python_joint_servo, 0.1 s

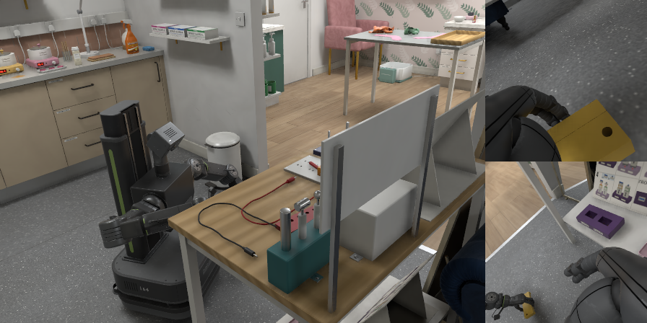R joints -22 113 38 112 149 -58 48, 416 -182 629, -40 77 -49, 87 16 -46, 81, tips 13 -9 104, 20 87 105, 5 87 105, -8 34 55, -18 33 50. L joints 31 61 -83 77 141 -25 -79, 374 303 57, -17 -20 -97, -72 70 -1, 50, tips 13 -6 105, 20 -69 105, 5 -68 105, -8 -34 47, -18 -34 43. Torso joints 138. Base. Camera 958 -1411 1495, -31 85 -43, 95 32 -6
right.servo_j([-0.387, 1.981, 0.667, 1.948, 2.596, -1.018, 0.832])
right.gripper.move(0.081)
right.move_thumb(0.013, -0.009, 0.104)
right.move_index(0.020, 0.087, 0.105)
right.move_middle(0.005, 0.087, 0.105)
right.move_ring(-0.008, 0.034, 0.055)
right.move_little(-0.018, 0.033, 0.050)
left.servo_j([0.548, 1.061, -1.447, 1.337, 2.463, -0.434, -1.386])
left.gripper.move(0.050)
left.move_thumb(0.013, -0.006, 0.105)
left.move_index(0.020, -0.069, 0.105)
left.move_middle(0.005, -0.068, 0.105)
left.move_ring(-0.008, -0.034, 0.047)
left.move_little(-0.018, -0.034, 0.043)
torso.move(0.138)
base.move(0.000, 0.000, 0.000)

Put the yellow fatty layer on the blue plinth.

right.servo_j([-0.378, 1.990, 0.678, 1.933, 2.608, -1.036, 0.840])
right.move_thumb(0.013, -0.010, 0.104)
right.move_middle(0.005, 0.088, 0.105)
right.move_ring(-0.009, 0.034, 0.055)
left.servo_j([0.568, 1.086, -1.463, 1.377, 2.445, -0.424, -1.354])
left.gripper.move(0.035)
left.move_thumb(0.015, -0.045, 0.095)
left.move_index(0.018, -0.049, 0.102)
left.move_middle(0.004, -0.048, 0.099)
left.move_ring(-0.008, -0.034, 0.048)
left.move_little(-0.018, -0.035, 0.043)
torso.move(0.162)
